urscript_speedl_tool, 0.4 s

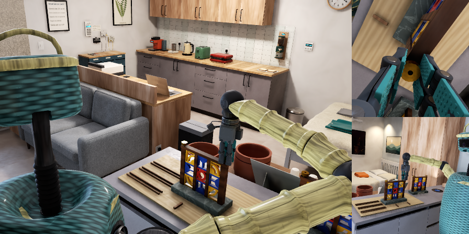R 217 565 1042, 0 100 -1, 45 1 89, 21. Base. Camera 821, 1 36 93, 100 -4 0

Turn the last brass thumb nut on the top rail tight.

speedl(in_tool([0.000, 0.000, 0.000, 0.00, 0.02, 1.90]), a=5)
rq_move(255)
set_base([0.000, 0.000, 0.000])
